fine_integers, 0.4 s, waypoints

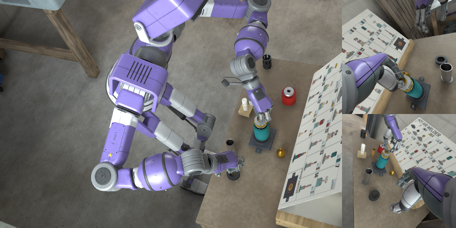R 382 -293 183, 1 0 -100, 71 71 0, 58, tips 15 10 124, 24 84 126, 6 83 125, -10 40 66. L 433 -52 169, 3 -2 -100, -75 66 -3, 8, tips 15 -35 123, 23 -57 125, 6 -60 125, -10 -41 62. Base. Camera 709 -817 1527, -38 42 -82, 91 35 -23
38157,-29278,18294,12012,28951,28,5848,1488,991,12430,2362,8370,12566,637,8310,12490,-1000,4042,6603,43305,-5174,16865,-12956,28435,-421,820,1532,-3516,12349,2322,-5678,12503,632,-5994,12504,-978,-4075,6156,0,0,0

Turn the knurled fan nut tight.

38184,-29292,18283,11912,29001,61,5849,1496,1000,12432,2359,8387,12566,633,8322,12490,-1003,4027,6533,43224,-5146,15766,-12800,28597,-382,0,1628,-4600,11976,2220,-5124,12284,540,-5379,12190,-980,-4196,5929,35,-67,3
